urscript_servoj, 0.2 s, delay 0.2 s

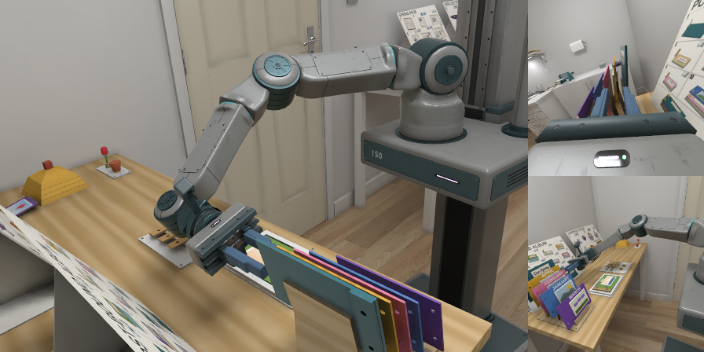R joints -156 -84 -129 60 37 75 73, 678 206 155, -16 99 0, 96 16 -24, 26. Torso joints 543. Base. Camera 939 646 515, -47 -78 -41, -83 55 -9
servoj([-2.7265, -1.4616, -2.2540, 1.0545, 0.6425, 1.3066, 1.2759])
rq_move(195)
set_torso([0.543])
set_base([0.000, 0.000, 0.0000])

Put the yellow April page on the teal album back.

servoj([-2.7398, -1.4654, -2.2484, 1.0547, 0.6395, 1.2986, 1.2761])
rq_move(220)
